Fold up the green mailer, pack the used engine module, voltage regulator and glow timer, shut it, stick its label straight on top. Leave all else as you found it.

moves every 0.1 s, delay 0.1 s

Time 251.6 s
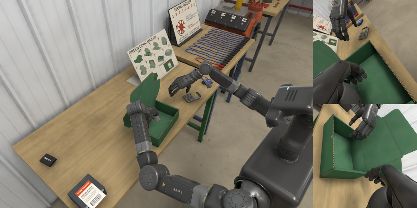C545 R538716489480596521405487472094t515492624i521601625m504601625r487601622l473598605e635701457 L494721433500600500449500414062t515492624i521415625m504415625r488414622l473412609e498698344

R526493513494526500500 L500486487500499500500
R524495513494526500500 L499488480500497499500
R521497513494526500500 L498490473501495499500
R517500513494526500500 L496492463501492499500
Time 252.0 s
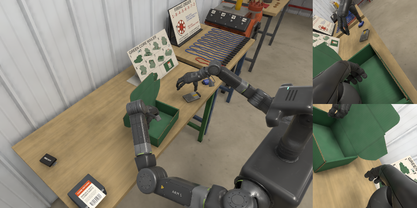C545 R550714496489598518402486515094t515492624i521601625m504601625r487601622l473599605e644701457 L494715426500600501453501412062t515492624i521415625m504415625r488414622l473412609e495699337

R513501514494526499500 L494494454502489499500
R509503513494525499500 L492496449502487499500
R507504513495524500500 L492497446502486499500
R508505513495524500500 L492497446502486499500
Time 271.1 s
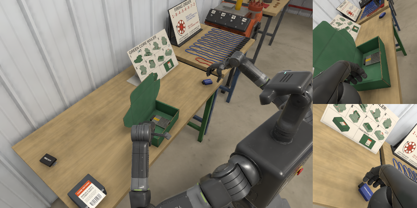C545 R593717530497600502442497582066t515507625i521587625m504587625r488588622l472590609e667700467 L493712402501600508487509401062t515492624i521415625m504415625r488414622l473412609e489705308

R502502539500518499500
R502503539501518499500
R501503540501519499500
R501502537500517499500
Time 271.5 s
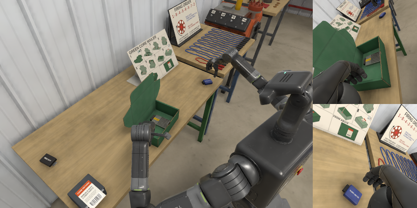C545 R594719549499600501468499595066t515507625i521587625m504587625r488588622l472590609e655697470 L493712402501600508487509401062t515492624i521415625m504415625r488414622l473412609e489705308

R501500524500511500500
hold
hold
hold
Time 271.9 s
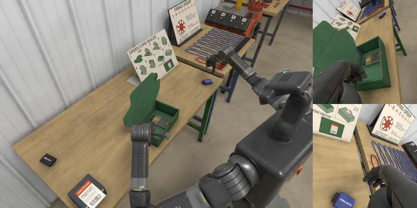C545 R594719553499600501475499597066t515507625i521587625m504587625r488588622l472590609e650694472 L493712402501600508487509401062t515492624i521415625m504415625r488414622l473412609e489705308

hold
hold
R500521499
R500543498500499500500
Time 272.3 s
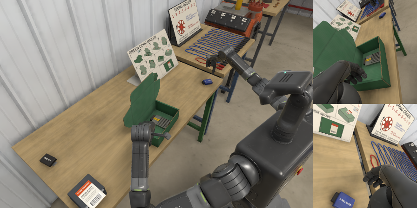C545 R594721553499600502474498597066t515507625i521587625m504587625r488588622l472590609e650695471 L493712402501600508487509401062t515492624i521415625m504415625r488414622l473412609e489705308

R500554497
R500547498501499500500
R500539498
R500531498
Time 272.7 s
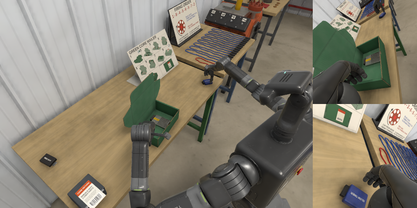C545 R594742552500600502473498596066t515507625i521587625m504587625r488588622l472590609e651704468 L493712402501600508487509401062t515492624i521415625m504415625r488414622l473412609e489705308

R500517499
R501506499
hold
hold
Rt500502500i500497500m500497500r500498500l500498500
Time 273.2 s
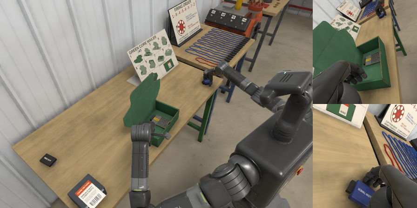C545 R594746552500600502473498596065t515507625i521587625m504587625r488588622l472589609e650705467 L493712402501600508487509401062t515492624i521415625m504415625r488414622l473412609e489705308

Rt500504500i500495500m500495500r500496500l500496500
Ri500495500m500495500r500496500l500496500
Rt500504500i500495500m500495500r500495500l500495500
Rt500504500i500495500m500495500r500495500l500495500
Rt500505500i500495500m500495500r500495500l500495500
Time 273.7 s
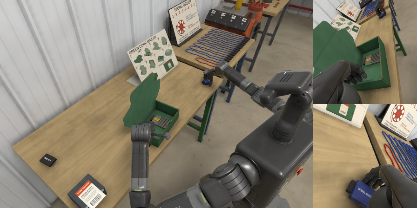C545 R594746552500600502473498596058t515508625i521581625m504581625r488583622l472583609e650705467 L493712402501600508487509401062t515492624i521415625m504415625r488414622l473412609e489705308

Ri500495500m500495500r500495500l500495500
Rt500505500i500495500m500495500r500495500l500495500
Rt500505500i500495500m500495500r500495500l500495500
Rt500505500i500495500m500495500r500494500l500495500
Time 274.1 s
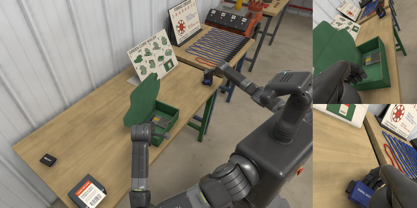C545 R594746552500600502473498596049t515511624i521574625m504575625r488576622l472576609e650705467 L493712402501600508487509401062t515492624i521415625m504415625r488414622l473412609e489705308

Rt500506500i500495500m500495500r500494500l500495500
Rt500506500i500495500m500495500r500494500l500495500
Rt500501500i500499500m500498500r500494500l500495500
Rt501518497i500493498m500497498
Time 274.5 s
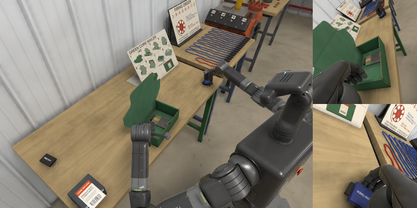C545 R594746552500600502473498596042t515512625i521570626m504570626r488569622l472570609e650705467 L493712402501600508487509401062t515492624i521415625m504415625r488414622l473412609e489705308

Rt502534492i500485496m500493497r500495498
Rt504547485i499479493m500490496r500493498
Rt503544485m500489496
Rt503545484i499475492m501487496l500497500
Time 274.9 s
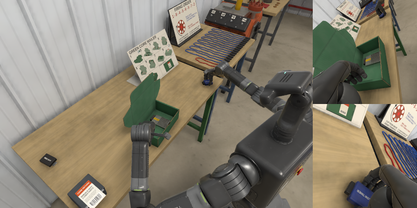C545 R594746552500600502473498596039t516516624i520569625m504569625r487568622l472568609e650705467 L493712402501600508487509401062t515492624i521415625m504415625r488414622l473412609e489705308

Rr501493498
hold
Rt502544484
R500496500
R500477500
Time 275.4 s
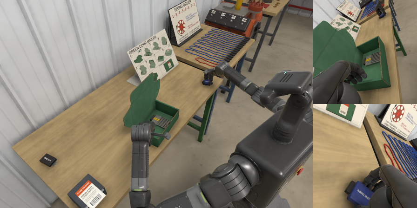C545 R594746552500600502473498596038t517516624i520570626m504569625r487568622l472565609e650705467 L493712402501600508487509401062t515492624i521415625m504415625r488414622l473412609e489705308

R500454499
R501440498500499500500e505477510 L500498498
R501442493500497500500e506478509 L498499496t500502500i500498500m500497500r500498500l500498500
R501454480500491501500t500544484i500474491m500486495 L493499493t500507500i500493500m500493500r500493500l500496499
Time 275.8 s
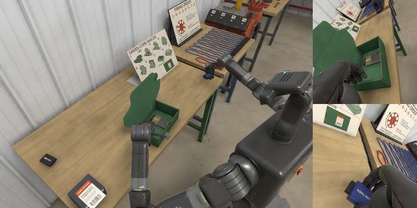C545 R594726551500600502471498596038t517516624i520570626m504569625r487568622l472565609e652698470 L493712402501600508487509401062t515492624i521414625m504414625r488414622l473411609e489705307

R499469466500485501500 L487499490l500495499
R500483457500481500500 L484500487l500496499
R500490455501480501500 L483499486
R500495454500480501500 L483499486
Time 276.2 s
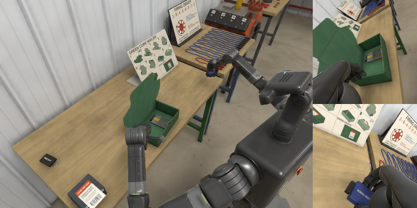C545 R594717536498600503449496586038t516516624i520570626m503569625r487568622l472565609e664700468 L486712397501600509487509401075t515498624i521408625m504408625r488408622l473407608e490703302

R500496455500479501500 L483499487
R499495455500479501500 L483499486
R499495455500479501500 L483499486
R500495455500480502500 L482499486
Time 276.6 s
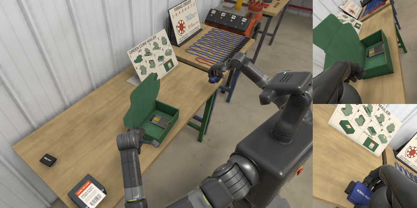C545 R593715517496600503427495568038t516516624i520570626m503569625r487568622l472565609e674702464 L479712392502600509487509401075t515498624i521408625m504408625r488408622l473408608e491700297

R500496456500480502500 L483500486
R499495456500480501500 L483499486
R499495455500479501500t499544484 L483499487
R500495455500479501500 L483499487
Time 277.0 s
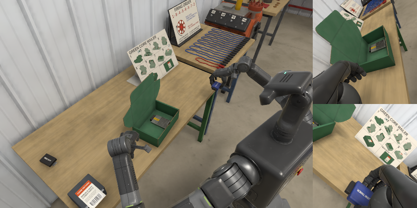C545 R593714497494600503409493541038t516516624i520570626m503569625r487568622l472565609e682702461 L471712385502600509487509401075t515498624i521408625m504408625r488408622l473408608e491698294

R500496455500479501500 L483500487
R499495456500480501500 L483499487
R499495458500481501500 L484499487
R500496474500488501500 L490499492
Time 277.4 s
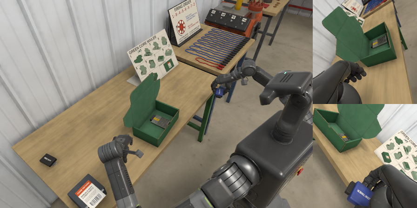C545 R593712481492600502402492517038t515516624i520570626m503569625r487569622l472565609e687701459 L465712381502600509487509401075t515498624i521408625m504408625r488408622l473408608e492697291

R500498490 L496499497
R500500499
hold
hold
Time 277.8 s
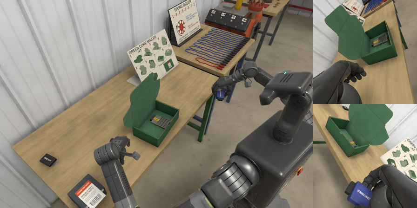C545 R593712479492600502401491513038t515516624i520570626m503569625r487569622l472565609e687701459 L464712380502600509487509401075t515498624i521408625m504408625r488408622l473408608e492697291

hold
B501502499
L501499500 B505510494
B511521488
B516532481
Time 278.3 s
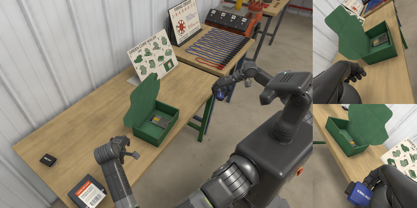C545 R593712478491600501401491515038t515516624i520570626m503569625r487569622l472565609e685701457 L463711381501600508486509401075t515498624i521408625m504408625r488408622l473408608e486697292

B521542476
B526550472
B529555469
B531558466
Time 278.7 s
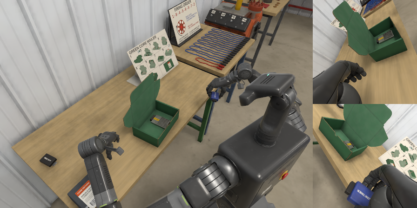C545 R581712476491600502403491521038t515516624i520570626m503569625r487569622l472565609e671701447 L444712388502600509479509403075t515498624i521408625m504408625r488408622l473408608e460697299

B532560464
B531558466
B529556467
B526551471
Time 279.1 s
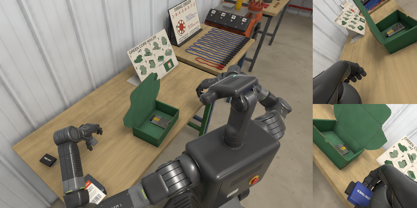C545 R563712474492600503406492532038t515516624i520570626m503569625r487569622l472565609e653701436 L418712402503600508468509406075t515498624i521408625m504408625r488408622l473408608e429697310

B523544474
B518534480
B512524486
B507514492
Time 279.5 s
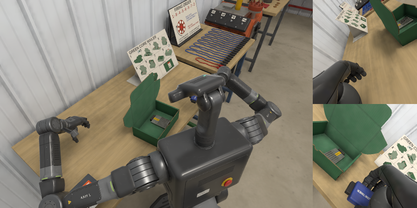C545 R554712474492600503408492538038t515516624i520570626m503569625r487569622l472565609e641701430 L404712411504600508462509408075t515498624i521408625m504408625r488408622l473408608e409697318

Rt499544484m501487496
hold
hold
hold
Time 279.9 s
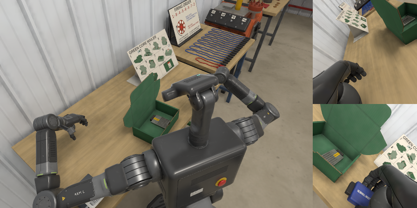C545 R554712474492600504408491539039t513516624i520570626m504570626r487569622l472565609e640701430 L404712412503600508462509408075t515498624i521408625m504408625r488408622l473408608e408697319

hold
hold
hold
hold
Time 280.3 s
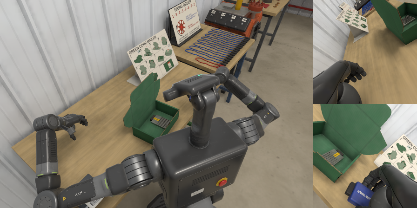C545 R554712474492600504408491539039t513516624i520569626m504570626r487570622l472565609e640701430 L403712412504600508462509408075t515498624i521408625m504408625r488408622l473408608e408697319

L484501492t500497500i500501500r500502500l499500500
L466504485499501501500t500498500i500502500m500501500
Rt502544484m501486495r501491497 L456506480498502501500
L457506481498502501500
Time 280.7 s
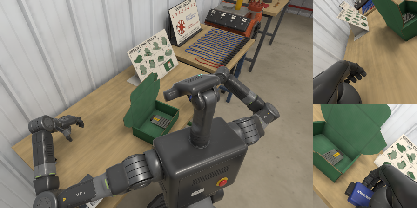C545 R554712474492600504408491538039t513516624i520569626m504570626r487570622l472565609e640701430 L395713408503600507461508408073t515497624i521409625m504409625r488409622l473409609e407695318

L456506481498501501500m500501500
L457506481498501501500
L458505481498501502500
Rt503544484r501492498 L458505481498502502500
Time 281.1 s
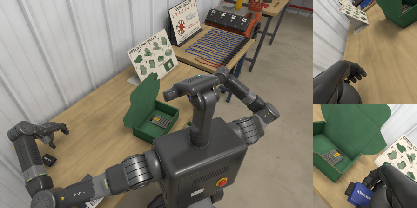C545 R554712474492600504408491539039t513516624i520569626m504570626r487570622l472565609e640701430 L376716400503600505459505409072t515497624i521410625m504409625r488409622l473409609e406693320

L457506480498502502500
L460506482498501501500
L475503489
L492500496
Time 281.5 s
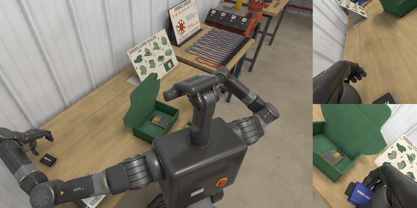C545 R553712474492600504408491539039t513516624i520569626m504570626r488570622l472565609e640701430 L359719391502600502457503410072t515497624i521410625m504410625r488409622l473409609e404690327

hold
hold
Rt504544484
hold
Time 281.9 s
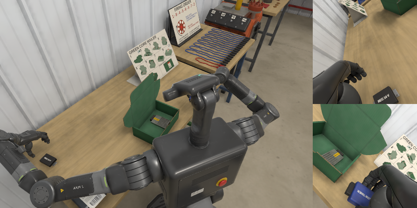C545 R554712474492600504408491539039t513516624i520569626m504570626r488570622l472565609e640701430 L359719391501600502457502410072t515497624i521410625m504410625r488409622l473409609e404690327

L500511500
L500532500500501500500
L500547500
L499550499
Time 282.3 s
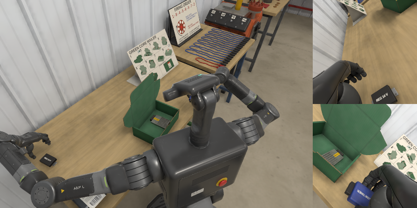C545 R554712474492600504408491539039t514516624i520569626m504570625r488569622l472565609e640701430 L358730391501600502457502410072t515497624i521410625m504410625r488409622l473409609e406694327

L499544499
L500535499
L501523500
L502510500
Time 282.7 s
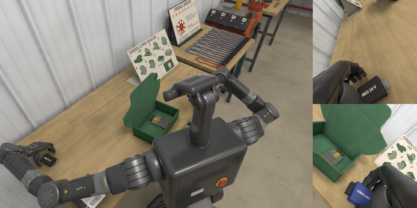C545 R554712474492600504408491539039t514516624i520569626m504570625r488569622l472565609e640701430 L358746391501600502457502410072t515497624i521410625m504410625r488409622l473409609e407700329

L501501500
hold
hold
Lt501493500i500506500m500505500r500504500l500505500
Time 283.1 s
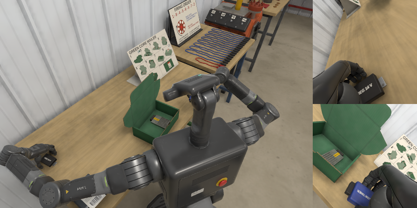C545 R554712474492600504408491539039t514516624i520569626m504570625r488569622l472565609e640701430 L358746391501600502457502410072t515497624i521410625m504410625r488409622l473409609e408700329

Ll500505500
Li500505500m500505500r500504500l500503500
Lt500494500i500505500m500505500r500504500l499498499
Lt500494500i500505500m500505500r500504500l499497498
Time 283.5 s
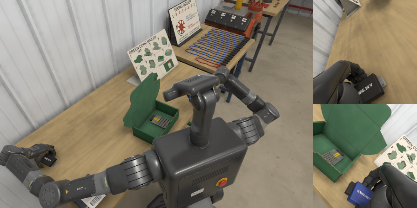C545 R554712474492600504408491539039t514516624i520569626m504570625r488569622l472565609e640701430 L358746391501600502457502410059t515491624i521417625m504416625r488414622l474418611e408700329

Li500505500m500505500r500505500l499496498
Lt500495500i500505500m500505500r500505500l499492498
Rt504544484r500493498 Lt500496500i500505500m500505500r500505500
Lt500495500i500505500m500505500r500505500
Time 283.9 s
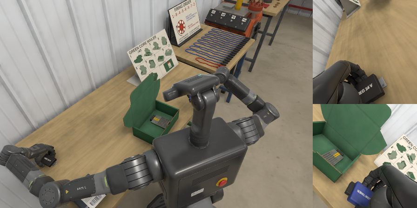C545 R554712474492600504408491539039t515516624i520569626m504570625r487569622l472565609e640701430 L358746391501600502457502410049t515486624i521423625m504422625r488421622l473412609e408700329

Lt500500501i499500500m500505500r500505500
Lt500492500i500503500m500501500r500506500
Lt502475496i500512498m500505499l500501500
Lt503460488i500520495m500509497r500506499l500502501
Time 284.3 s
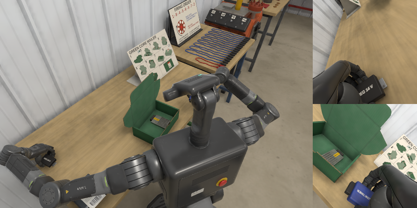C545 R554712474492600504408491539039t515516624i520570626m504569625r487569622l472565609e640701430 L358746391501600502457502410045t516484625i521425625m504424625r488425622l473411609e408700329

Lt504456485i499522494m500511497r500507498l500502501
Lt503456484i499525493m500513496l500502501
Ll500501500
hold
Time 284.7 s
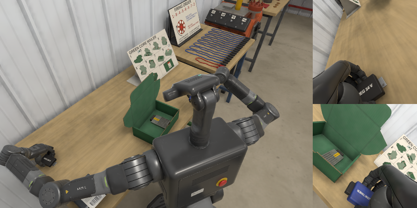C545 R554712474492600504408491539039t515516624i520570626m504569625r487569622l472565609e640701430 L358746391501600501457502410043t516483625i521425625m503425625r487425622l473413610e408700329

hold
Ll500501500
L501490500
L501473500
L500458500
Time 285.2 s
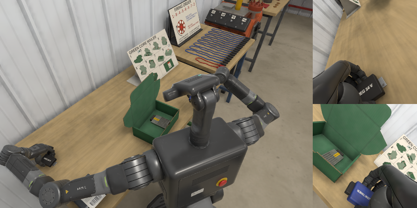C545 R554712474492600503408491539039t515516624i520570626m504569625r487569622l472565609e640701430 L358744391501600501456502410043t516483625i521424625m503425625r487425622l473414610e407698328

L501452500
L501453500
L501454500
L501464500
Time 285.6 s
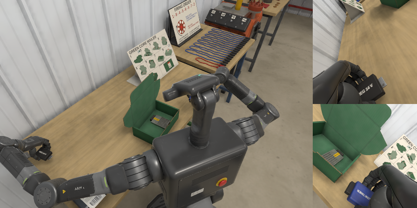C545 R554712474492600504408491539039t515516624i520570626m504569625r487569622l472565609e640701430 L358726391501600502457502410043t516483625i521424625m503425625r487425622l473414610e405692328

L501480499
Lt501457484l500501500
hold
hold
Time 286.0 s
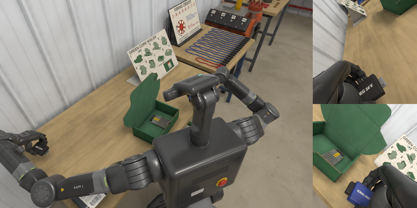C545 R554712474492600504408491539039t515516624i520570626m504569625r487569622l472565609e640701430 L358719391501600502457502410043t516483625i521425625m503425625r487425622l473414610e404690328

L501498500
hold
R502500500
hold
R502499500
hold
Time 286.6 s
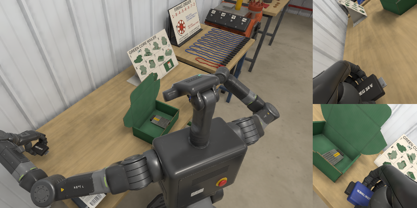C545 R554712474492600503408491539039t515516624i520570626m504569625r487569622l472565609e640701430 L358719391501600502457502410043t516483625i521425625m503425625r487425622l472415610e404690328

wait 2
B498495506
B496485517
B493473530
Rt502544484m500486495 Lt500457484m501513496l500501500 B491462542
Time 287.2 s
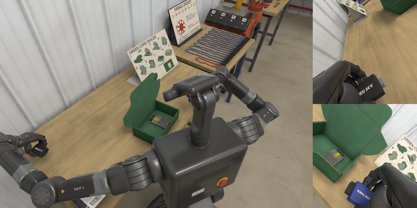C545 R553712475492600503407492536039t515516624i520570626m504569625r487569622l472565609e642701435 L360720386502600502459502409043t516483625i521425625m503425625r487425622l472415610e411690323

B488453552
L503497500500500501500 B487446560
B486440567
B486435573
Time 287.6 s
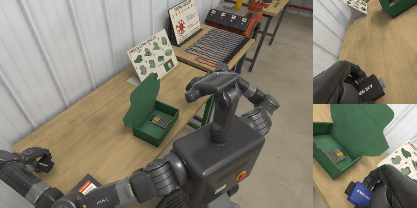C545 R555712479492600502403491521039t515516624i520570626m503569625r487569622l472565609e648701455 L378719361500600502474502403043t514483624i521425625m504424625r487424622l472416610e439690306

B485432576
L502498501 B485431576
B486433574
B486436571
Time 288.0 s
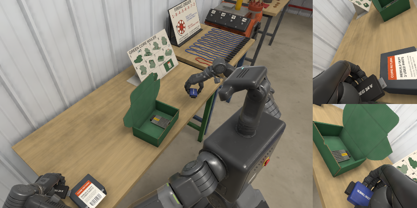C545 R554712487491600500400491496039t515516624i520570626m503569625r487569622l472565609e650701483 L411719329500600502498502400043t514483624i521425625m504424625r487424622l472416610e479690292

B487443564
B488449558
B490458548
B492469535
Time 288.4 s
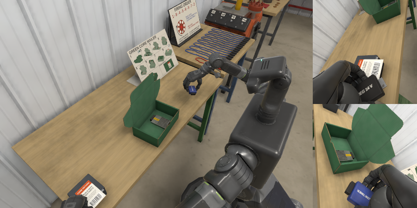C545 R552712492491600499402491481039t515516624i520570626m503569625r487569622l472565609e647701505 L435719314499600502514502401043t514483624i521425625m504424625r487424622l472416610e511690287

B495479523
B497490511
hold
hold
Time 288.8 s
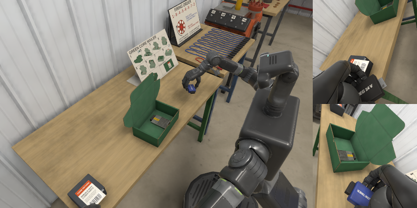C545 R551712493492600498403491475039t515516624i520570626m503569625r487569622l472565609e646701510 L445719309499600502520502402043t514483624i521425625m504424625r487424622l472416610e520690287

hold
Rt501544484
hold
hold
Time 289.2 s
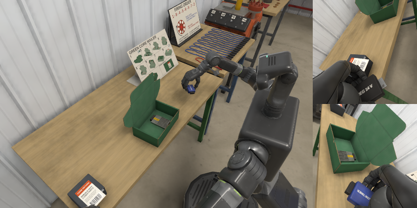C545 R551712493492600498403491475039t515516624i520569626m503569625r487569622l472565609e646701510 L445719309500600502519502402043t514483624i521425625m504424625r487424622l472416610e520690287

hold
hold
L510495520501503500500
L520492541502507500500
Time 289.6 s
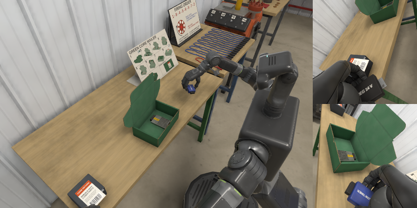C545 R551712493492600498403492475039t514516624i520569626m503569625r487569622l472565609e646701510 L446719311500600502518502402043t514483624i521425625m504424625r487424622l472416610e520691286

L525491552502509500500
L525490552502508499500t503457484r501507499l500501500
L525491551502508499500
L525492551502508499500
